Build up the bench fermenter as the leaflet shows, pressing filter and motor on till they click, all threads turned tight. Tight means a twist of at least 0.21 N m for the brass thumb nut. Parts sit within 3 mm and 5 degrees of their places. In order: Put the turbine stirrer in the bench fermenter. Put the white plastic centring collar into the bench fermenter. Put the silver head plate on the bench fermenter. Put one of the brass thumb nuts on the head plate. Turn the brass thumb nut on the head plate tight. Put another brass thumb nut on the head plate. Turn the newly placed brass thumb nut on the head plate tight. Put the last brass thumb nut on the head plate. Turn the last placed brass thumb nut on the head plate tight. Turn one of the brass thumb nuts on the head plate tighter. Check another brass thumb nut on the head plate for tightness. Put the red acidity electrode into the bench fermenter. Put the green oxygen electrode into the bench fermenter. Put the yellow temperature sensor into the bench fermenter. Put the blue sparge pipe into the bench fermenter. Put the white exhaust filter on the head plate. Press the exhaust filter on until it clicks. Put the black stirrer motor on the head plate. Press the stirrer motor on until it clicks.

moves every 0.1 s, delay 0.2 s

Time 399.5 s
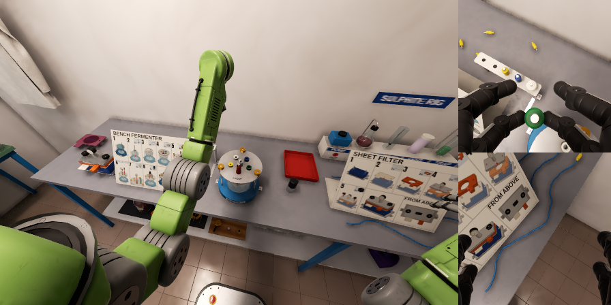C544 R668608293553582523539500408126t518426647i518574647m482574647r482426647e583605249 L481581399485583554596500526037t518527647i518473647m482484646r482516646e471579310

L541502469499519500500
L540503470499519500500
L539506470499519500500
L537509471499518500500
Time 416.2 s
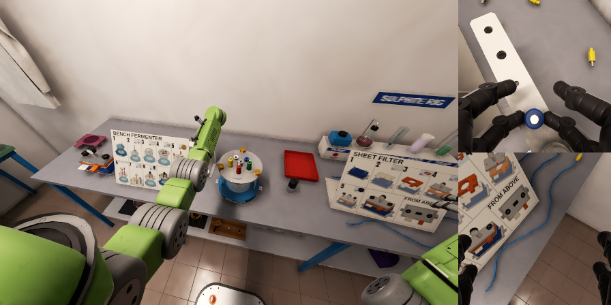C544 R668608293553582523539500408126t518426647i518574647m482574647r482426647e583605249 L457641422458583537566500575037t518527647i518473647m482484646r482516646e467592323

hold
hold
L499492498
L499484498
L499472499
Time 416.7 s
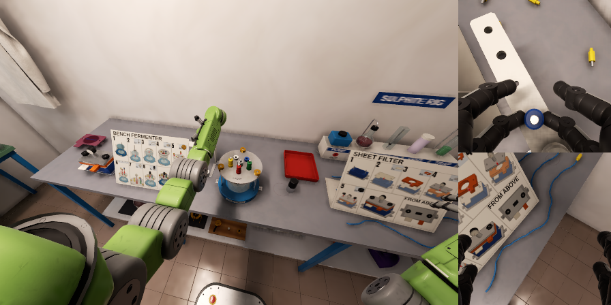C544 R668608293553582523539500408126t518426647i518574647m482574647r482426647e583605249 L457640422458583537566500575037t518527647i518473647m482484645r482516645e467592323

L499462499
L499452499
L499448498
L499445499
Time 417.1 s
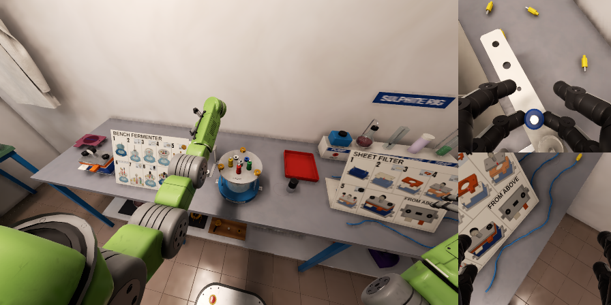C544 R668608293553582523539500408126t518426647i518574647m482574647r482426647e583605249 L457625422458583537566500575037t518527647i518473647m482484645r482515645e468586324

L500446498
L507448494499504500500
L516452489499508500500
L525463483500513500500
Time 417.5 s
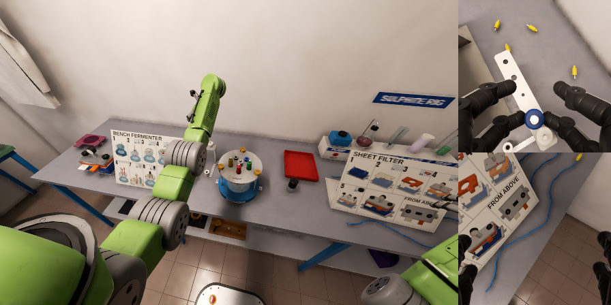C544 R668608293553582523539500408126t518426647i518574647m482574647r482426647e583605249 L458603421459583538568500574037t518527647i518473647m482484645r482515645e469573325

L532473479500516500500
L534482477500518500500
L533487478500518500500
L532492479499518500500
